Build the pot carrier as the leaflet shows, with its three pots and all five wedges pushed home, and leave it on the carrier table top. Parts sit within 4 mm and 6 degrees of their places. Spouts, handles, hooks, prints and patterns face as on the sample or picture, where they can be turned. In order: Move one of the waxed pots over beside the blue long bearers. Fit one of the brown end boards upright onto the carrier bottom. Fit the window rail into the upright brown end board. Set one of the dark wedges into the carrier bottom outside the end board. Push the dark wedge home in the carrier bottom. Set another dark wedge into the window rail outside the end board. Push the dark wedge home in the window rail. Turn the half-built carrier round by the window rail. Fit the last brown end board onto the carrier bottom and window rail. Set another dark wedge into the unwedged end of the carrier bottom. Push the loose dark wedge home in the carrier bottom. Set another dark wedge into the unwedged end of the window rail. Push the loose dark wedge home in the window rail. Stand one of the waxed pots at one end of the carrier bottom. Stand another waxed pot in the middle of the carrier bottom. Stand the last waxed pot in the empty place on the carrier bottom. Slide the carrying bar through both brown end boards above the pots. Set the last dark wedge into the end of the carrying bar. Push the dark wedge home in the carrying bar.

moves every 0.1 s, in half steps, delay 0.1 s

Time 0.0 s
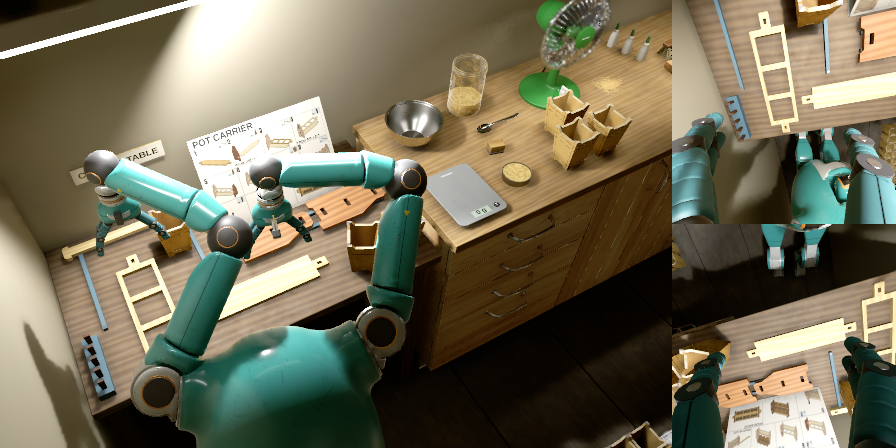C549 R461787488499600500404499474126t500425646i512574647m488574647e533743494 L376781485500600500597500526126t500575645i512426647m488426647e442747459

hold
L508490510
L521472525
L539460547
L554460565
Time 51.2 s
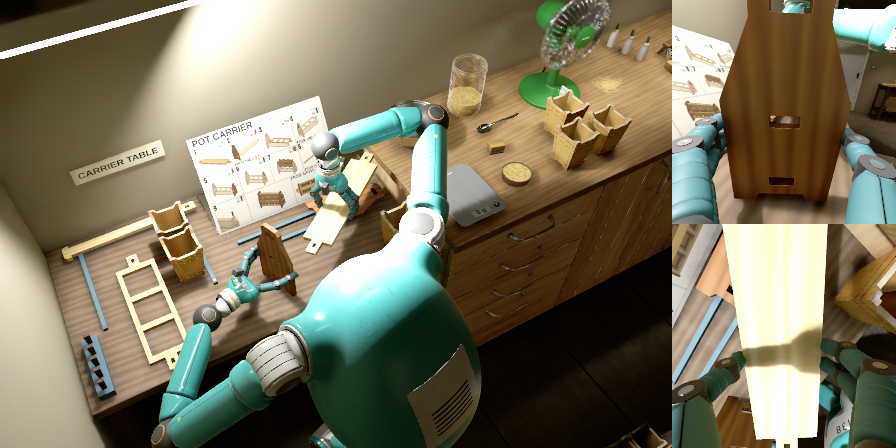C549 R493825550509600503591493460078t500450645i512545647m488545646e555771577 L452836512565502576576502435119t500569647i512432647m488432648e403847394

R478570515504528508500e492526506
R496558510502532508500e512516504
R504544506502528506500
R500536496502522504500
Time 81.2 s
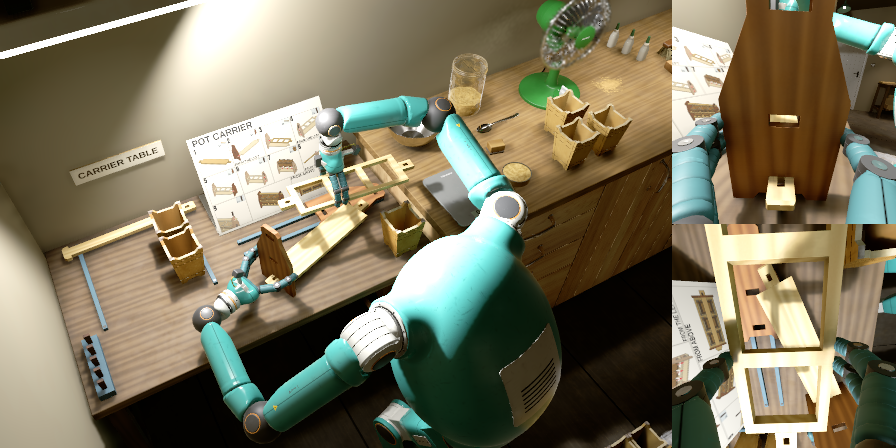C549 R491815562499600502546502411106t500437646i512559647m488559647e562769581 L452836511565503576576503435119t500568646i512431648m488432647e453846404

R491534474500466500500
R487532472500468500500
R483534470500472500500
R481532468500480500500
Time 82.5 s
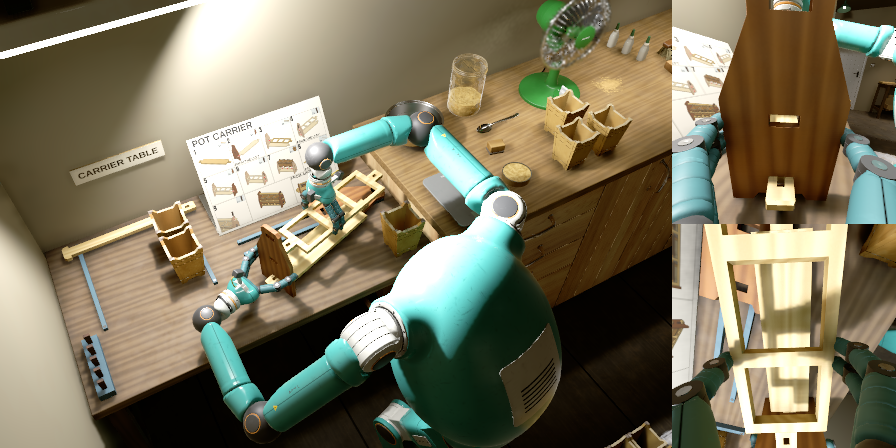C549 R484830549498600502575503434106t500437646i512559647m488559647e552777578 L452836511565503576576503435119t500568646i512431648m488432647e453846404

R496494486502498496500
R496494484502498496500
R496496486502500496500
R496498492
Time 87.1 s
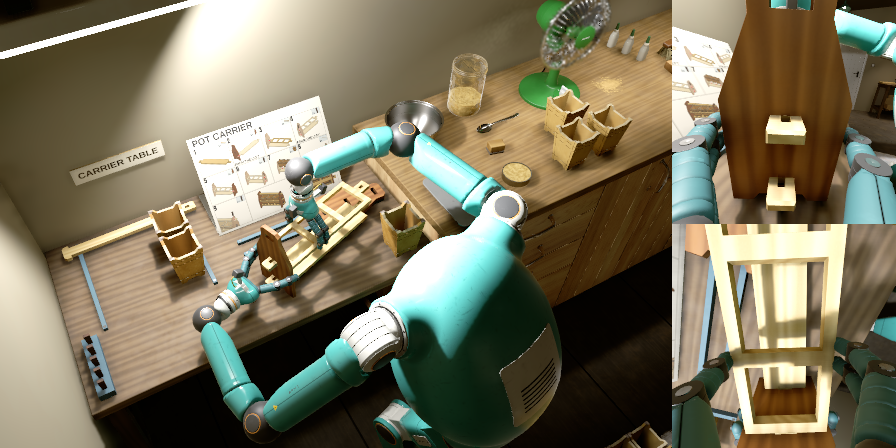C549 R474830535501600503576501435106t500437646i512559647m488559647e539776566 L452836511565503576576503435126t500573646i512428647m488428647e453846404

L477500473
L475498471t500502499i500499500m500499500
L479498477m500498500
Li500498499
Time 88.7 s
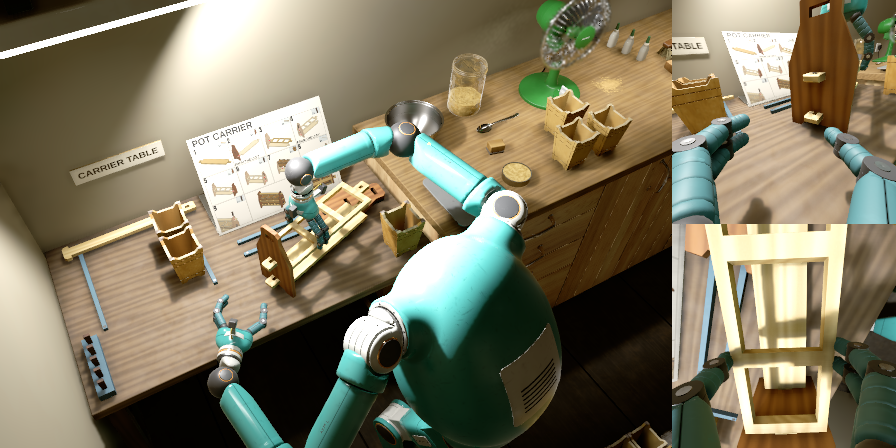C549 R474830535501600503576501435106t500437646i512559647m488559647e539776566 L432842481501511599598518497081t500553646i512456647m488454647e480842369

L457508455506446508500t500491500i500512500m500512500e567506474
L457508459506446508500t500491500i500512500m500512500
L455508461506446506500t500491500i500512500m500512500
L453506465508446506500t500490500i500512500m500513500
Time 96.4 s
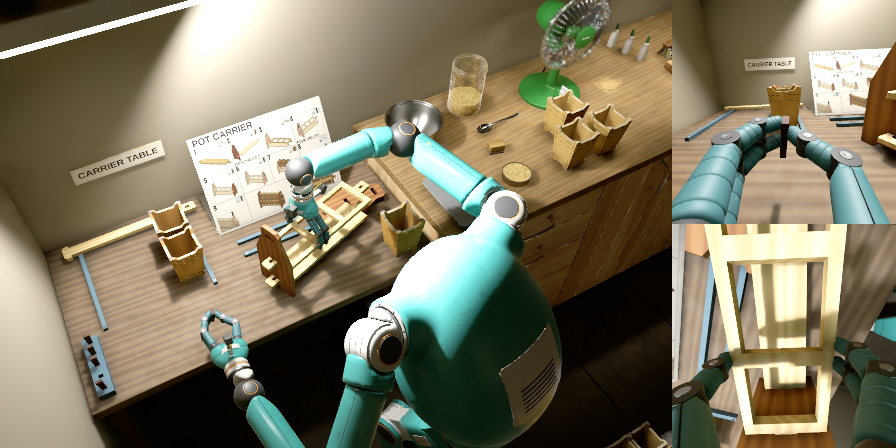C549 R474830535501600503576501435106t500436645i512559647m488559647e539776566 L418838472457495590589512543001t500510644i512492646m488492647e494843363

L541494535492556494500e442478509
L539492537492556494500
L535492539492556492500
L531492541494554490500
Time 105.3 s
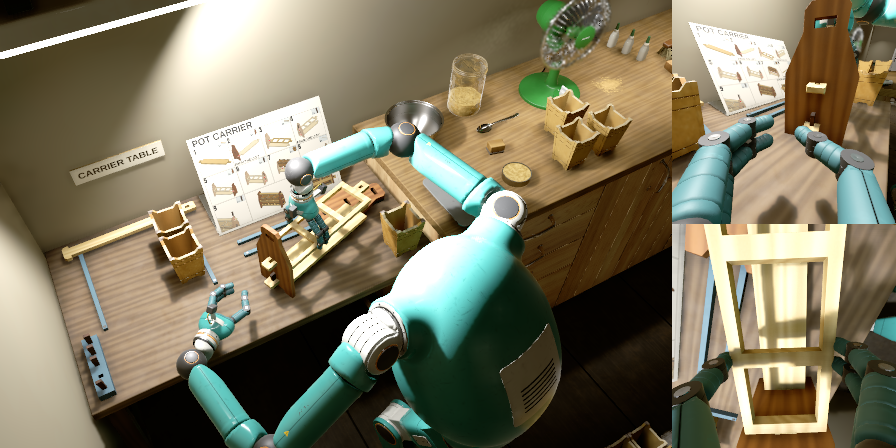C549 R474830535501600503576501435106t500436645i512559647m488559647e539776566 L427840489528509596595509472022t500520645i512481647m488481647e463839380

L461502449504446508500
L461502453506446506500
L463502455506444506500
L465504457506444504500
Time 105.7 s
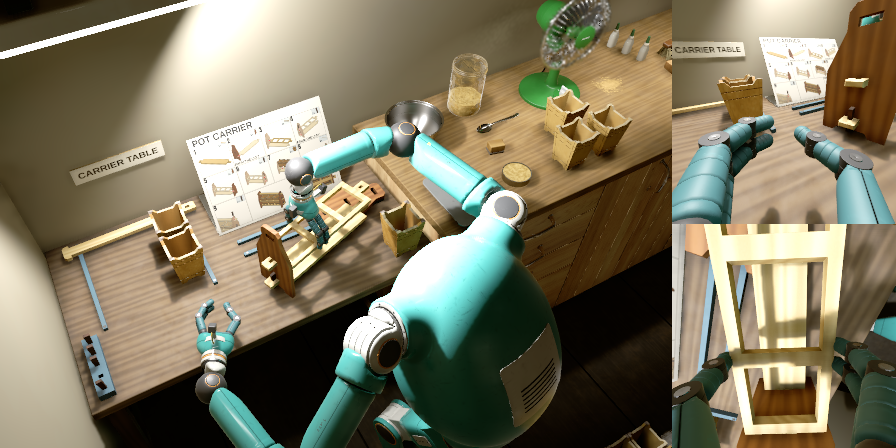C549 R474830535501600503576501435106t500436645i512559647m488559647e539776566 L417839478487506599598515512022t500520645i512481647m488481647e478840368

L465504459506446504500
L463504461508446502500
L463504463508444500500e499460476
L463504463508444500500e480454483
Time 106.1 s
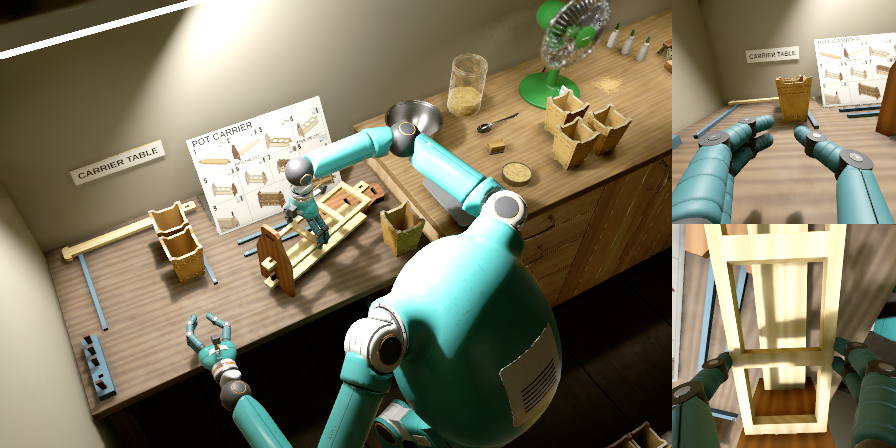C549 R474830535501600503576501435106t500436645i512559647m488559647e539776566 L408840468449500586585515551022t500520645i512481647m488481647e488839362

L461506463508444498500e472472497
L459504463508444496500e468494513
L457504465506444494500
L457504467506444494500
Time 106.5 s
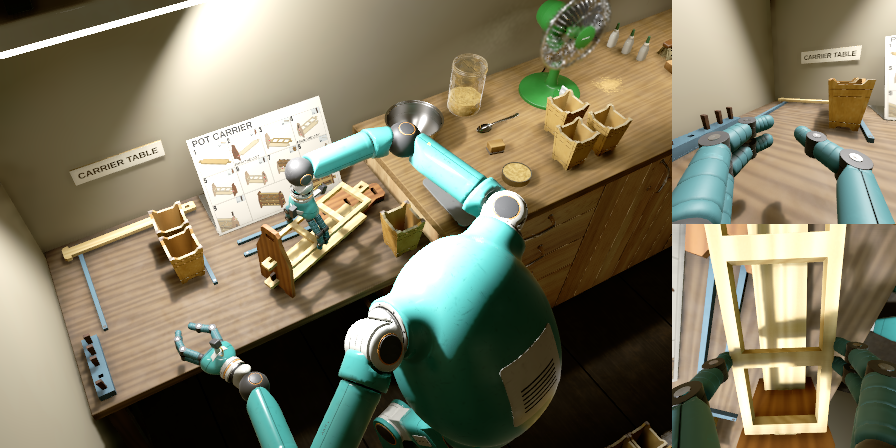C549 R474830535501600503576501435106t500436645i512559647m488559647e539776566 L399840460419496558557509581022t500520645i512481647m488481647e483833361

L455504467506444492500
L451506465506446490500
L447506465506446490500
L445506467504446488500
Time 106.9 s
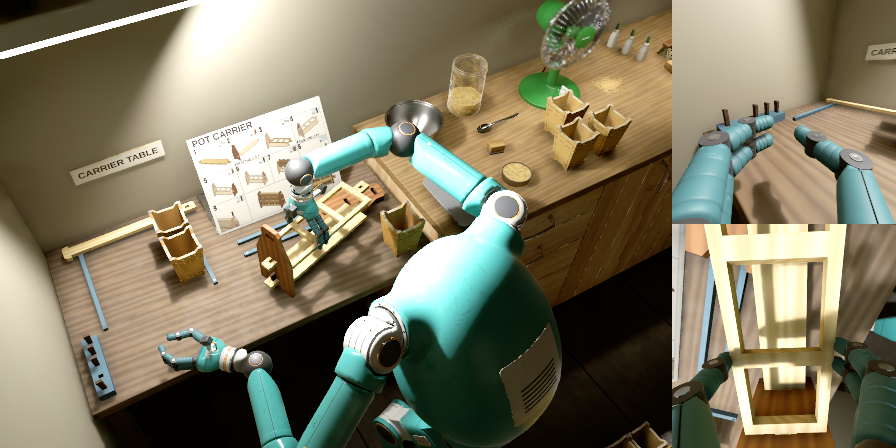C549 R474830535501600503576501435106t500436645i512559647m488559647e539776566 L389841452402500521521503598022t500520645i512481647m488481647e475840370

L441506467502446488500
L439506468502448488500
L439508470502452488500
L443510473500458490500
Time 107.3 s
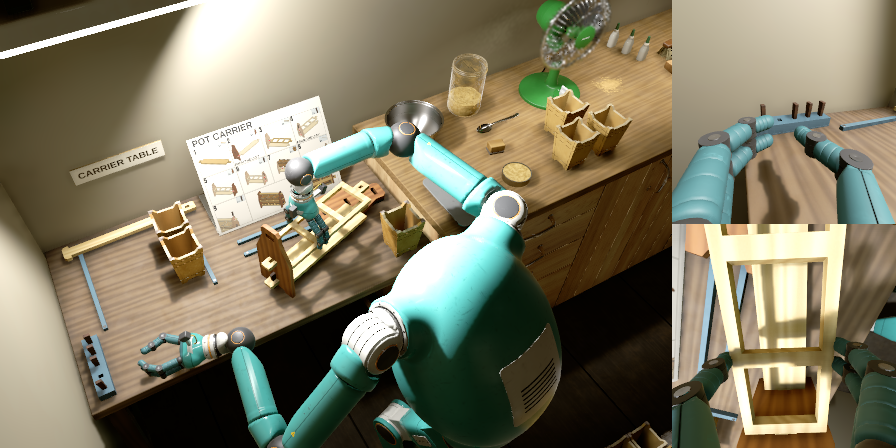C549 R474830535501600503576501435106t500436645i512559647m488559647e539776566 L376842443402508481481500598022t500520645i512481647m488481647e466849388

L447508475500464492500
L455512477500474496500e484516562
L462514481500482498500
L470516485
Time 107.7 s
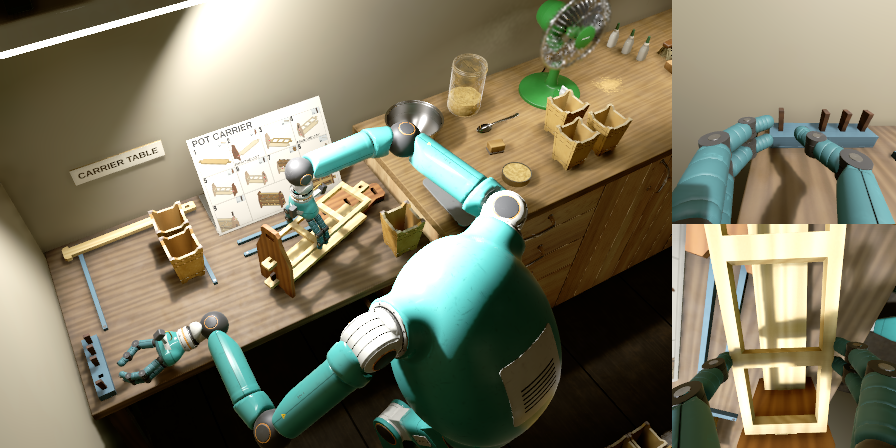C549 R473830535501600503576501435106t500436645i512559647m488559647e539776566 L365845437412514455455501589022t500520645i512481647m488481647e459852403

L476510487
L488508490
hold
hold
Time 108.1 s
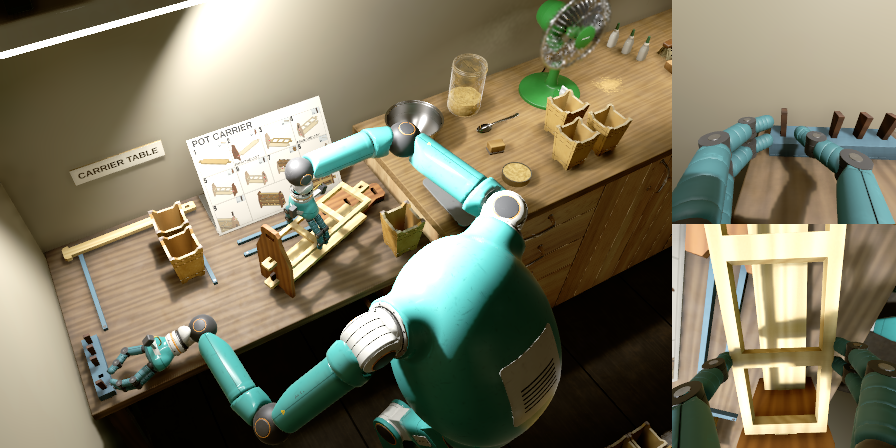C549 R474830535501600503576501435106t500436645i512559647m488559647e539776566 L360847434413515452452502588022t500520645i512481647m488481647e458852406

hold
L490502494
L480504489502502500500
L478504489
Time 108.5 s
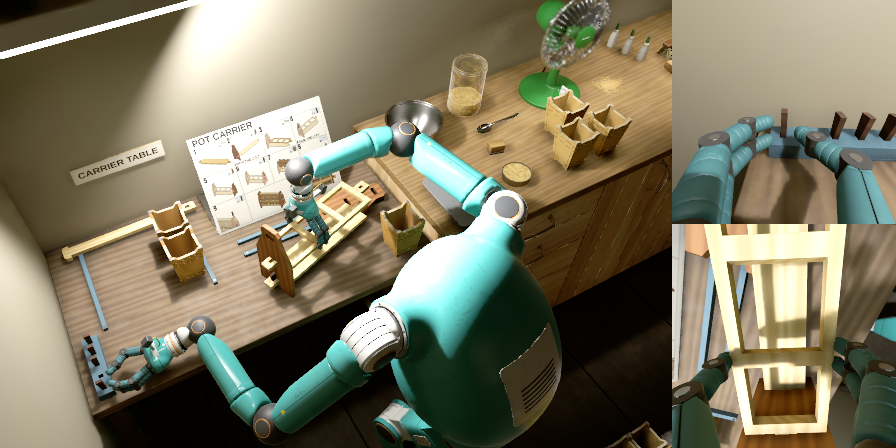C549 R474830535501600503576501435106t500436645i512559647m488559647e539776566 L358848433413515452452501588022t500520645i512481647m488481647e458852406

L482502490
L486502492500502502500
L488502492
hold
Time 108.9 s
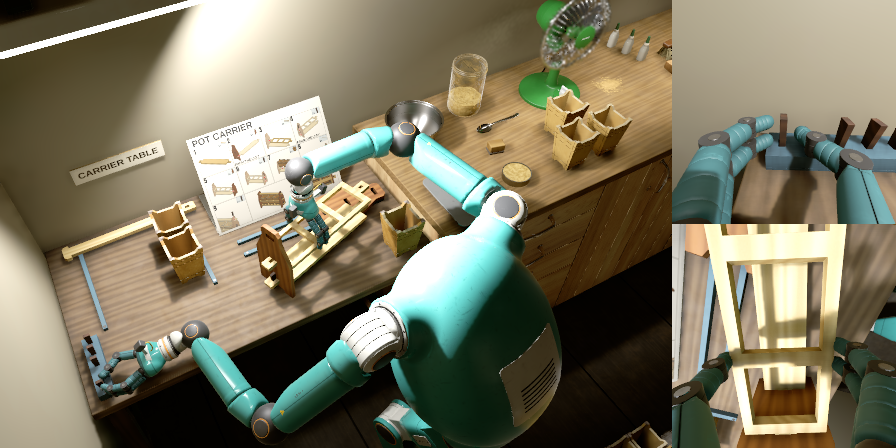C549 R474830535501600503576501435106t500436645i512559647m488559647e539776566 L354848432413514454453501588022t500520645i512481647m488481647e457851405

hold
hold
Lt500496500i500506500m500505500
hold
Lt500495500i500506500m500505500
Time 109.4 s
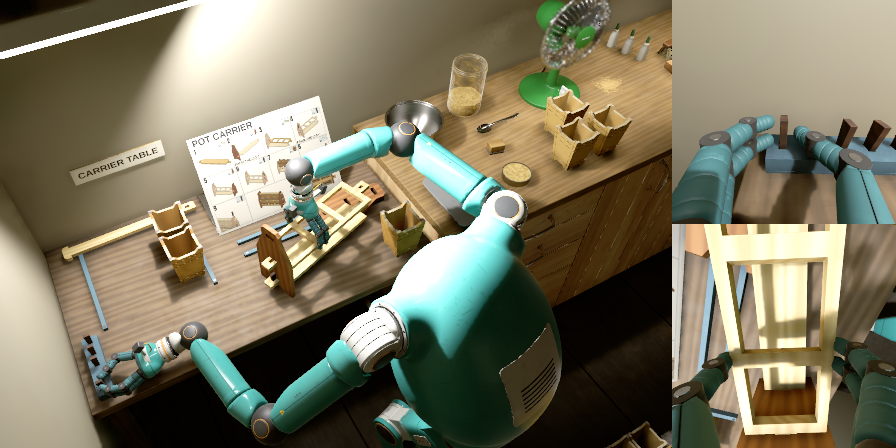C549 R474830535501600503576501435106t500436645i512559647m488559647e539776566 L354848431412514454453501589018t500518645i512483647m488483647e457851405

Lt500496500i500506499m500506499
Lt500496501i500506500m500506500
Lt500496500i500506500m500505500
Rt500538500i500472500 Lt500495500i500505500m500505500
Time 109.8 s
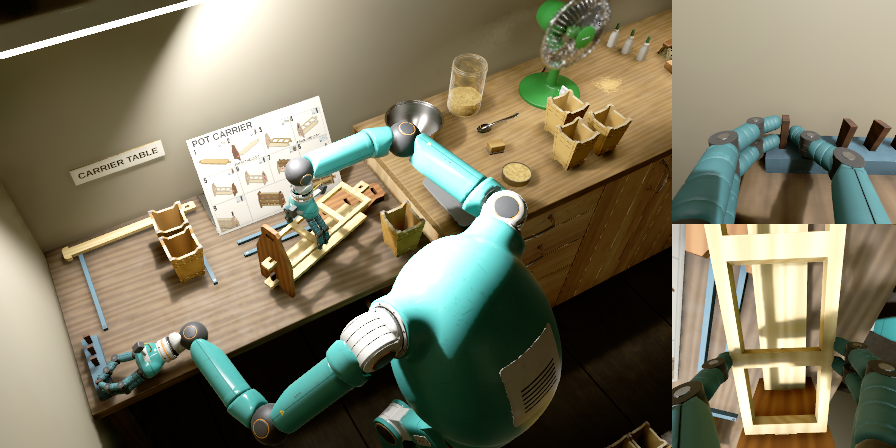C549 R474830535501600503576501435106t500436645i512559647m488559647e539776566 L354848431412514454453501589007t500513646i512490647m488489647e457851405

Lt500494498i500504498m500504498
Lt500483492i500513494m500513494
Lt500473484i500521488m500521489
Lt500471481i500524486m500523487
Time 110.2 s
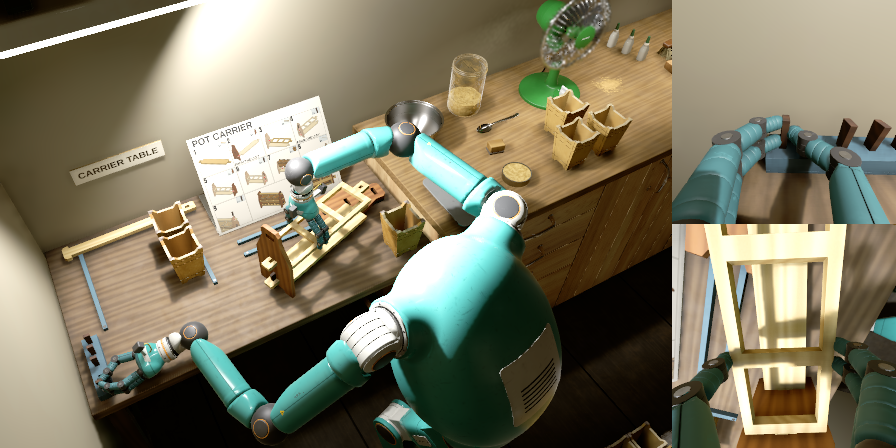C549 R474830535501600503576501435106t500436645i512559647m488559647e539776566 L354848431412514454453501588003t500511645i512492647m488490646e457851405

Lt500471482i500524487m500524488
hold
L500500500
hold
L500492500
L500478502
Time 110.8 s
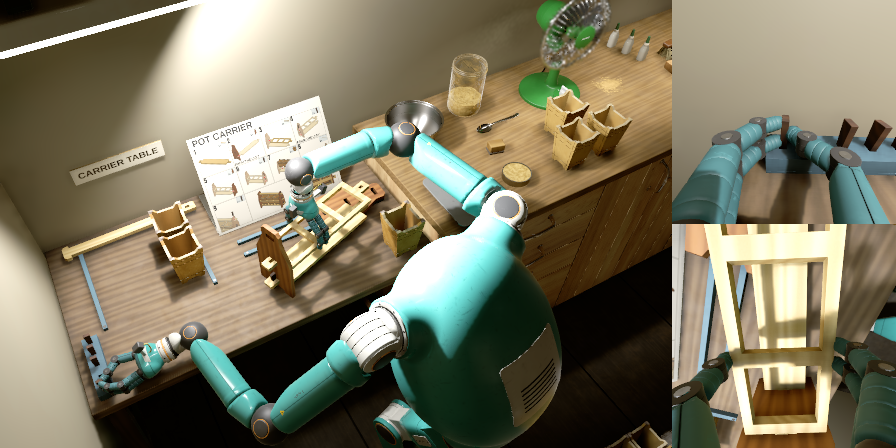C549 R474830535501600503576501435106t500436645i512559647m488559647e539776566 L354848431412514454453501588001t500510645i512492646m488491646e457851405

L500466502e498502508
L500464502e500506512
L504464504502506500500
L514462508502518502500
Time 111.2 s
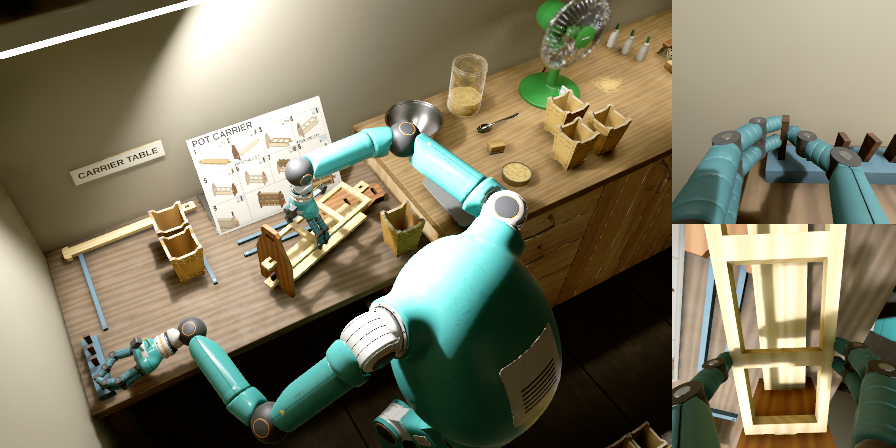C549 R474830535501600503576501435106t500436645i512559647m488559647e539776566 L354843431412515454453501589001t500510645i512492646m488491646e457851407

L534466515504530508500
L557480527506542512500
L571492532506548516500
L575500532506550518500
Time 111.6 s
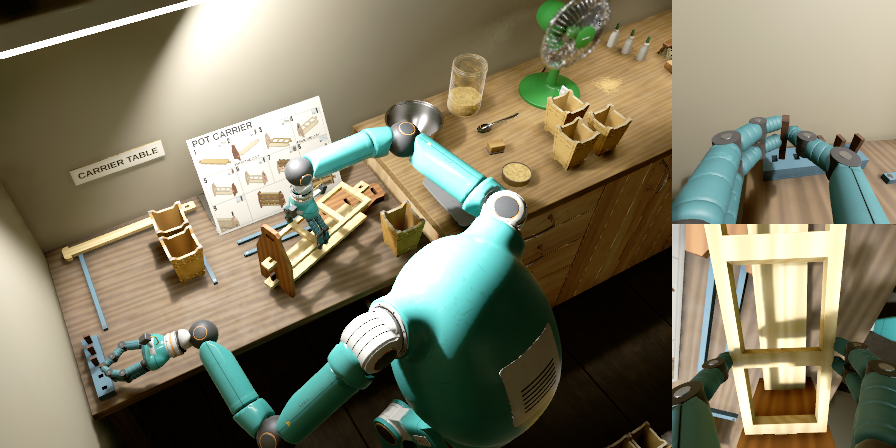C549 R474830535501600503576501435106t500436645i512559647m488559647e539776566 L361836435404511474473496596001t500510645i512492646m488491646e463852396

L573506530506550520500e574490410
L569510528506552520500e574482416
L565510526504552520500
L563510524502552520500
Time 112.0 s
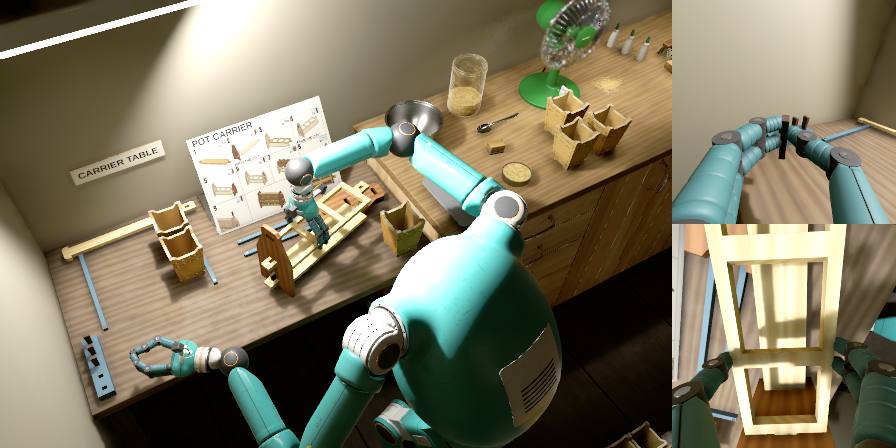C549 R474830535501600503576501435106t500436645i512559647m488559647e539777566 L377837443401498512512491599001t500510645i512492646m488491646e479850377

L559510525499552520500
L557506525499554520500
L555504527496554516500
L553504527494554514500
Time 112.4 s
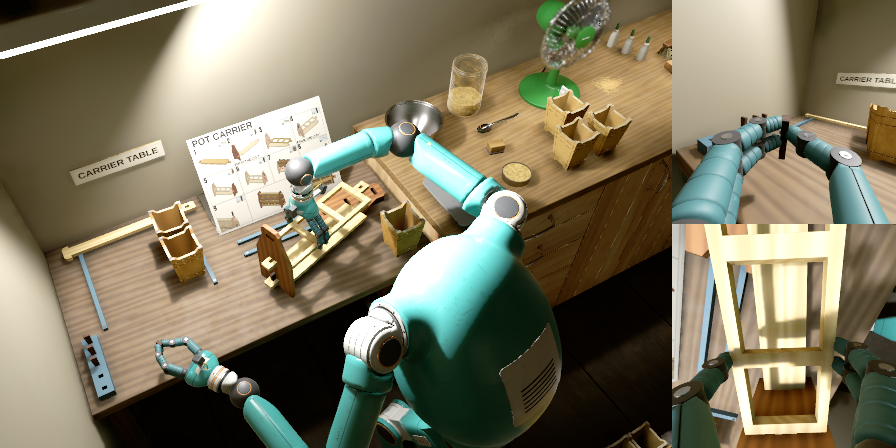C549 R474830535501600503576501435106t500436645i512559647m488559647e539776566 L390838450414484549550496586001t500510645i512492646m488491646e496854371

L551500529492556512500
L551494531492556510500
L549486533490556508500e470482489
L547482535490556506500e451468477
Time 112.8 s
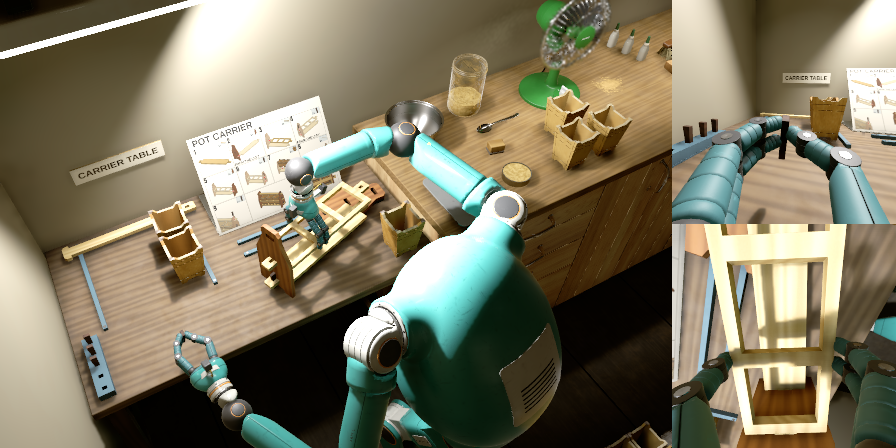C549 R474830535501600503576501435106t500436645i512559647m488559647e539776566 L402838456442482579580506560001t500510645i512492646m488491646e502860376

L545478535488554502500
L545474541488554500500t500472483i500524487m500524487
L547468547486556498500
L547466551486554496500
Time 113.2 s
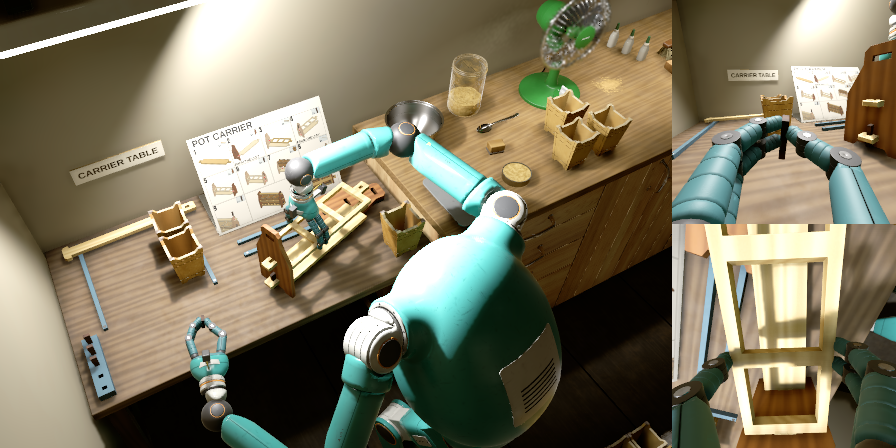C549 R474830535501600503576501435106t500436645i512559647m488559647e539776566 L413834465479489597597511522001t500510645i512492646m488491646e490852372

L547462555486554494500
L548458561486554492500
L550454567488552492500
L552452571490550492500
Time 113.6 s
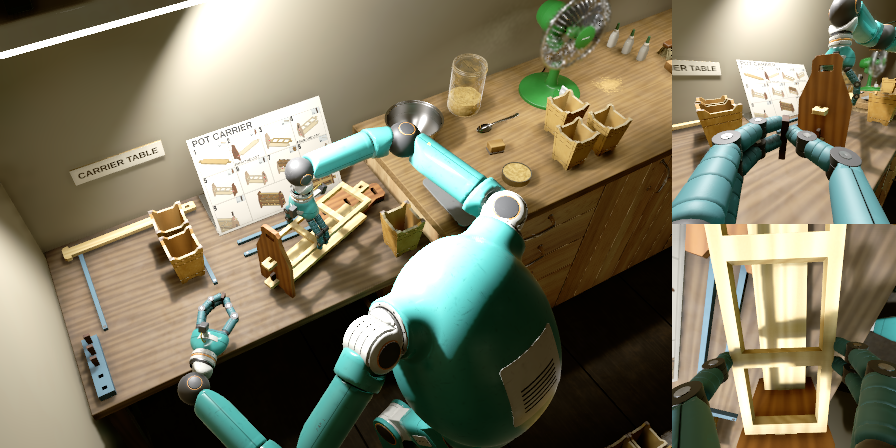C549 R474830535501600503576501435106t500436645i512559647m488559647e539776566 L424826477519499598598508481001t500510645i512492646m488491646e471841374

L550458569492544492500e426480566
L546466567494538492500e440500578
L542478561496532494500e456504571
L537492551498522498500
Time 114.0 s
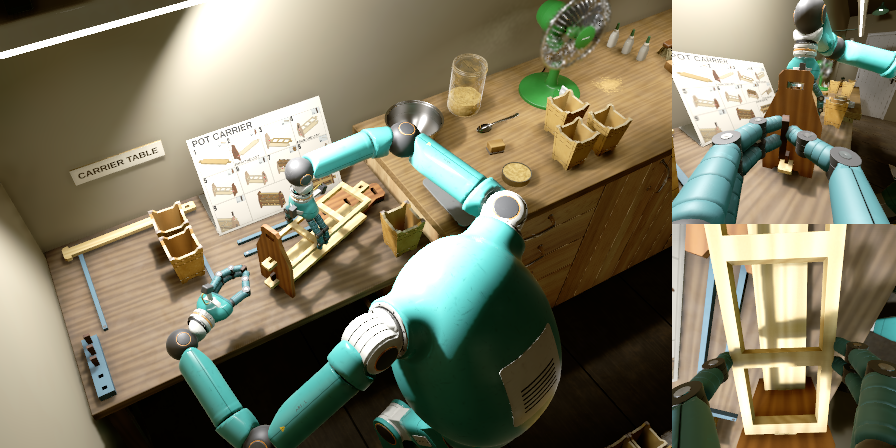C549 R474830535501600503576501435106t500436645i512559647m488559647e539776566 L436817491551503586586500449001t500510645i512492646m488491646e455837388

L531504537500512500500
L523508527500506500500
L514506518
L506504508
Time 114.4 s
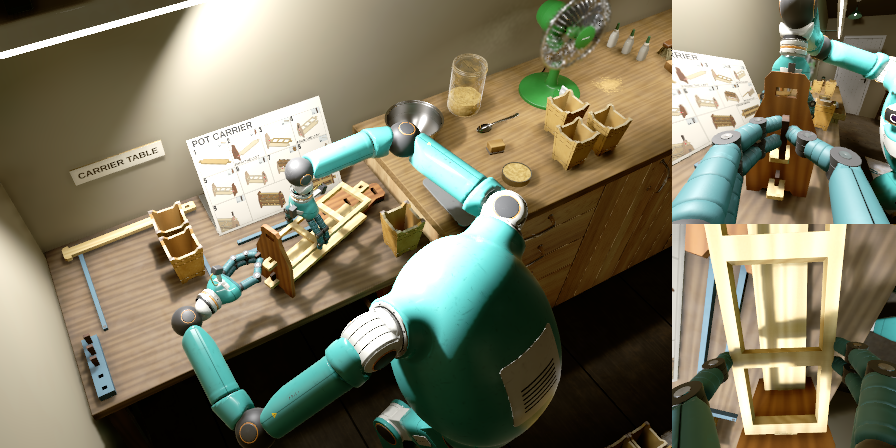C549 R474830535501600503576501435106t500436645i512559647m488559647e539776566 L443817500561504579580498439001t500510645i512492646m488491646e451838397

hold
hold
L500504510490498490500
L505508522478496481500
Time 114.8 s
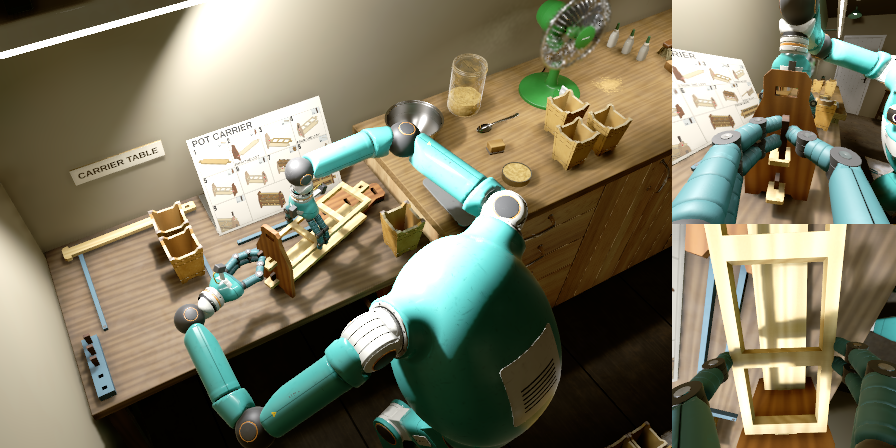C549 R474830535501600503576501435106t500436645i512559647m488559647e539776566 L444817501561504579580498439001t500510645i512492646m488491646e451838397

L507510526477496479500
L509508524482498482500
L511504522488498488500
L510502518494498494500
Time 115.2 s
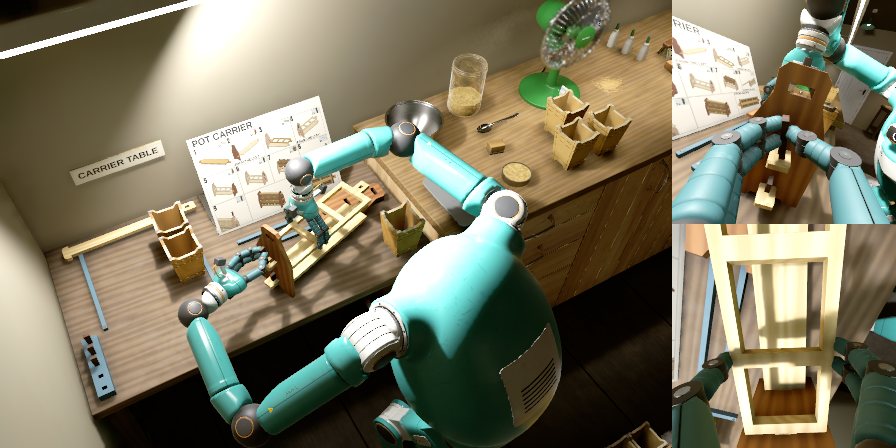C549 R474830535501600503576501435106t500436645i512559647m488559647e539776566 L445819506560507580579478443001t500510645i512492646m488491646e449835398

L508504510
L504506504
L500508502500500500500
hold
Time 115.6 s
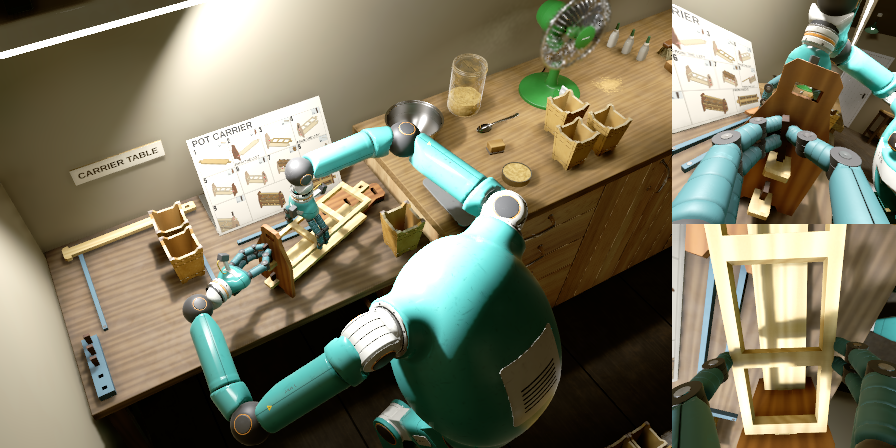C549 R474830535501600503576501435106t500436645i512559647m488559647e539776566 L447820509559508580579474444001t500510645i512492646m488491646e448835399

L500504500
hold
hold
L498500500
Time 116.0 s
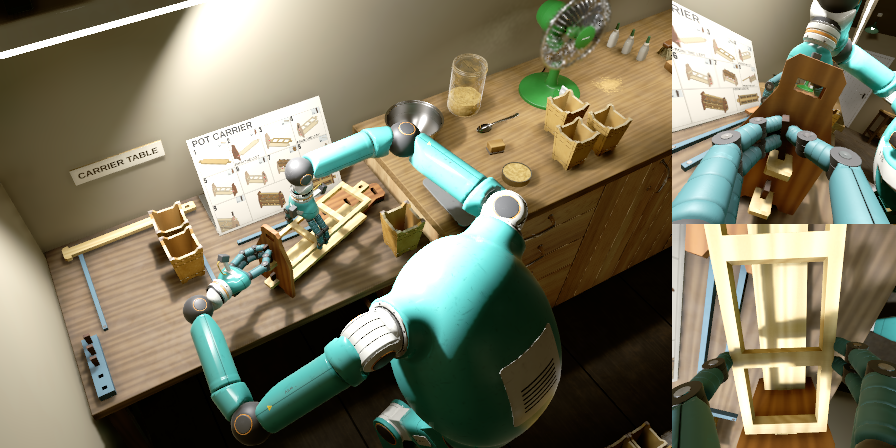C549 R474830535501600503576501435106t500436645i512559647m488559647e539776566 L447821509559508580579474444001t500510645i512492646m488491646e449836399

L498500502t500473484m500525486
L496500504
hold
L498500502500502502500
L500502500504502508500
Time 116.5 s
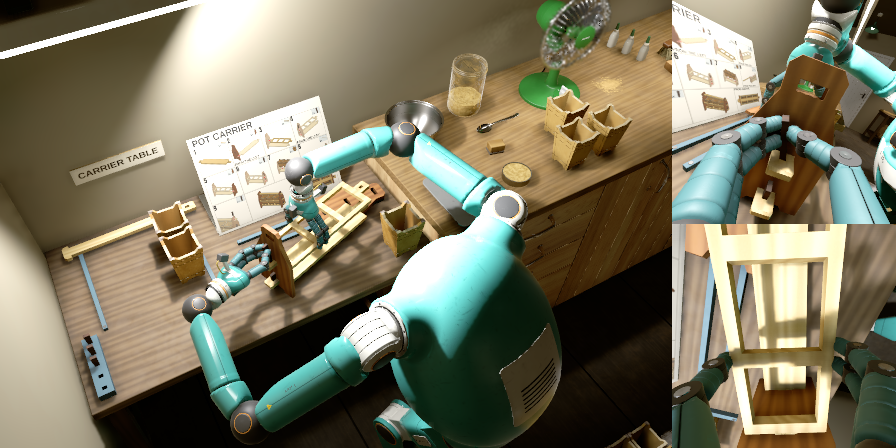C549 R473830535501600503576501435106t500436645i512559647m488559647e539776566 L446821509559508580579474444001t500510645i512492646m488491646e448836400

L504502498508500516500
L508504496512500520500
L510506494515500522500
L510510494514500520500
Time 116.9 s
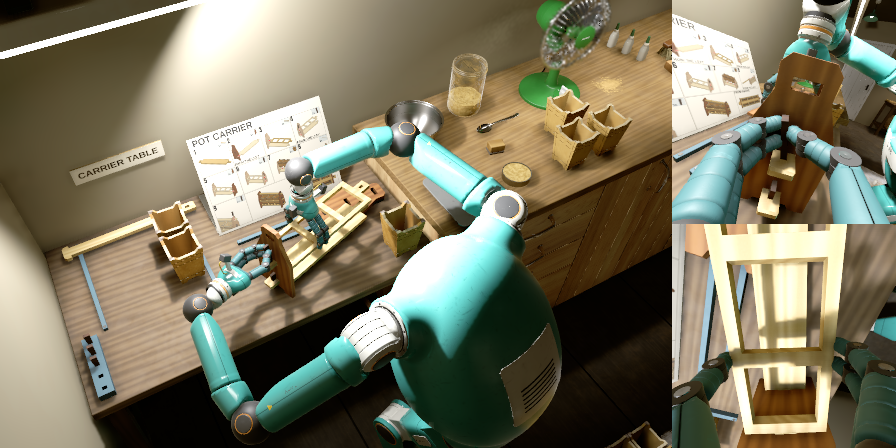C549 R474830535501600503576501435106t500436645i512559647m488559647e539776566 L447821509559509580580485442001t500510645i512492646m488492646e449837400

L508514494508502516500
L506516496502502512500e502498492
L504516500498500508500
L504518500496500504500
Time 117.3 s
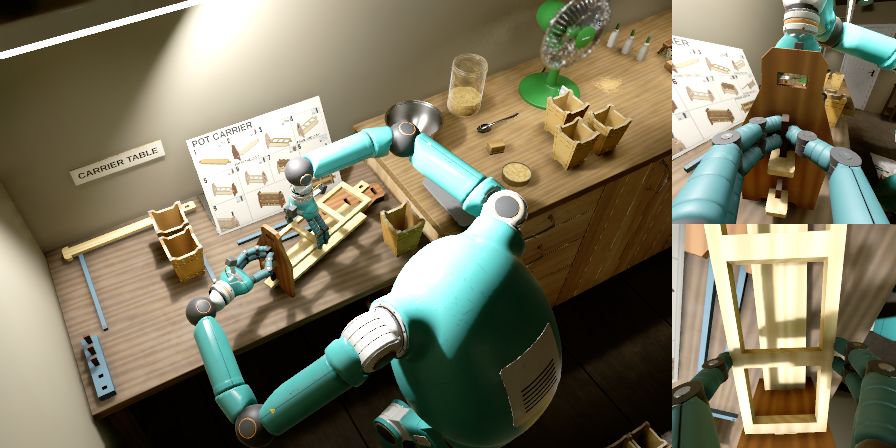C549 R474830535501600502576501435106t500436645i512559647m488559647e539776566 L448822508558510581581499442001t500510645i512492646m488491646e450838399

hold
hold
hold
L502518500496500502500
L502522502
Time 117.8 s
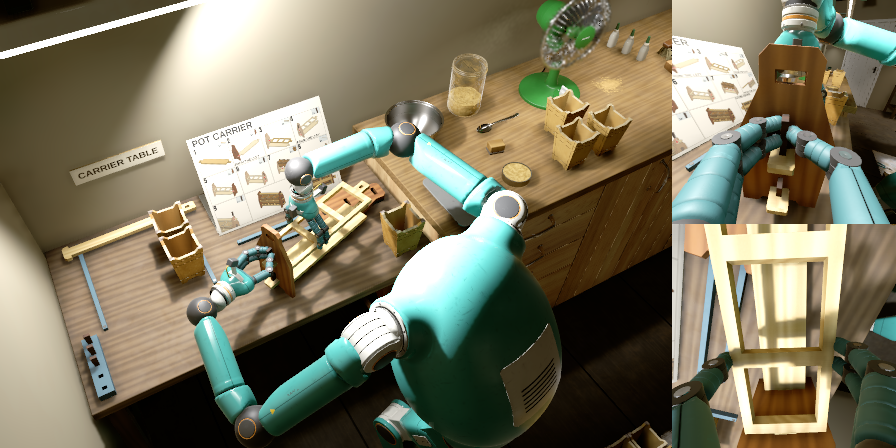C549 R474830535501600502576501435106t500436645i512559647m488559647e539776566 L449823508558510581581501442001t500510645i512492646m488491646e450838398

L502524502
L502526500
L502526500
L502524502
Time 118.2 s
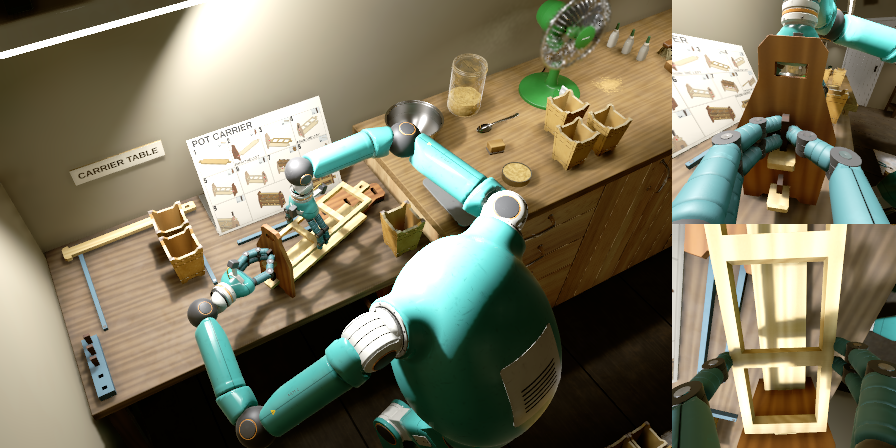C549 R474830535501600502576501435106t500436645i512559647m488559647e539776566 L449825508558511581581501442001t500510645i512492646m488491646e451839398

hold
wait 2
L500506500498500500500t500486493i500513494m500513494
L500498500500502500500t500501500i500501500m500501500
L498494498504504500500t500501500i500499500m500499500
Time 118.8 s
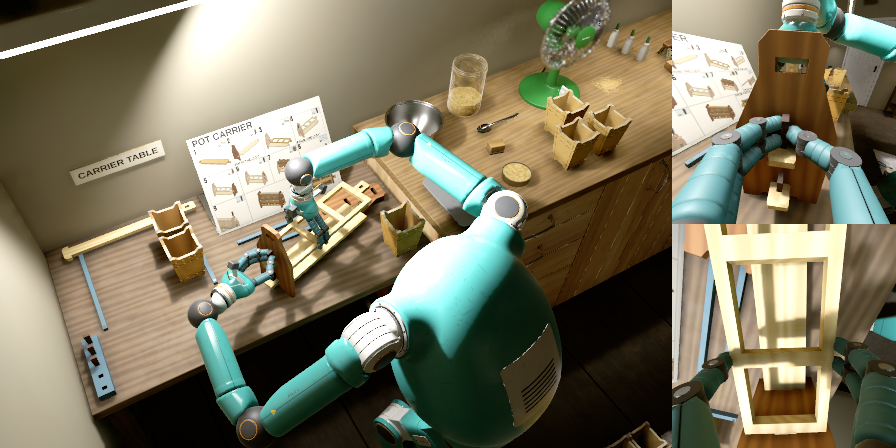C549 R474830535501600502576501435106t500436645i512559647m488559647e539776566 L449825508558511581581501442002t500511645i512492646m488491646e451839398

L498494498506506502500t500502500i500497500m500497500
L498488500t500502500i500496500m500496500
L498484500t500506500i500492500m500493500
L498474500t500506500i500494500
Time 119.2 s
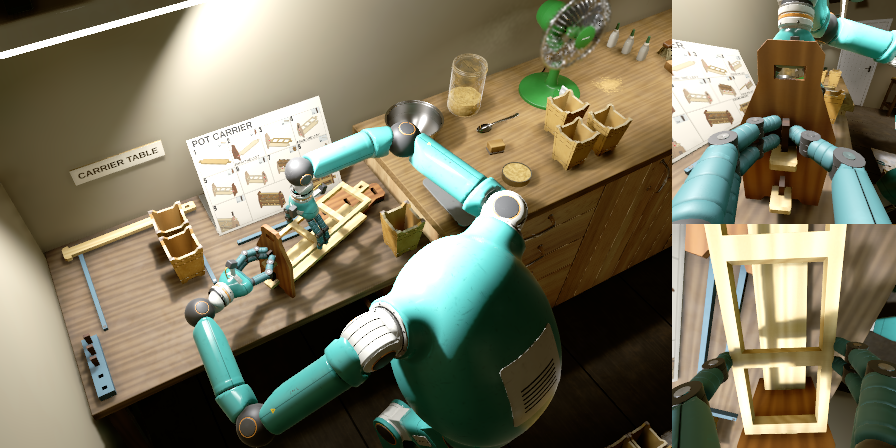C549 R474830535501600503576501435106t500436645i512559647m488559647e539776566 L448823507560509579580503439009t500515646i512488647m488488647e451840400

L498466502
L496474506t500501500i500498500
Rt500539499i500473500 L492488508
L488496510
